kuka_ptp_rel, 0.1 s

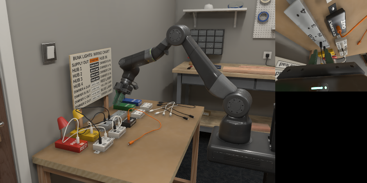R joints 7 51 59 37 65 -89, 711 -10 121, 21 53 -82, -92 39 1, 24. Torso joints 426. Base. Camera 81 1183 567, 37 -89 -27, -92 -38 -1

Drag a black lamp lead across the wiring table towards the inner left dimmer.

PTP_REL {A1 1.30, A2 -2.19, A3 1.89, A4 -1.61, A5 0.15, A6 2.66}
GRIP(34.2)
